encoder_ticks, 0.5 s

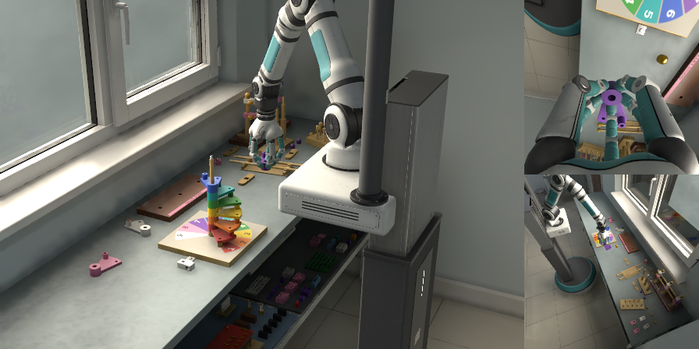R joints 34 29 119 0 32 6, 438 -258 909, 0 0 -100, 77 -64 1, 26, tips 0 -21 147, 20 -7 147, 12 17 147, -13 17 147, -19 -6 147. Torso joints 725. Base. Camera -567 1715 1865, 42 -81 -41, -89 -46 0
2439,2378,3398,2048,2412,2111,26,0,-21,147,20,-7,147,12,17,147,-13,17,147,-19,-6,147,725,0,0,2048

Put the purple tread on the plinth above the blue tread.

2302,2237,3441,2050,2516,2022,11,0,-10,142,7,-2,140,4,5,140,-4,5,140,-8,-2,140,725,0,0,2048
